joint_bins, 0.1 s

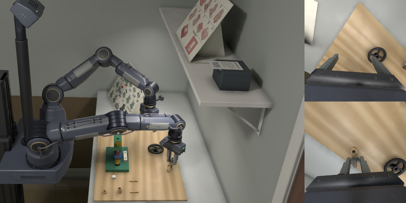R joints -5 78 18 30 -39 79 -26, 682 -97 62, 0 0 -100, -70 71 0, 29. L joints 9 53 27 73 -45 69 -116, 579 163 111, 0 0 -100, 55 -83 0, 105. Torso joints 521. Base. Camera 354 -1588 1190, 12 88 -47, 99 -9 8

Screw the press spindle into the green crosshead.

128 128 128 128 128 128 128 0 128 128 128 128 128 128 128 244 128 128 128 128
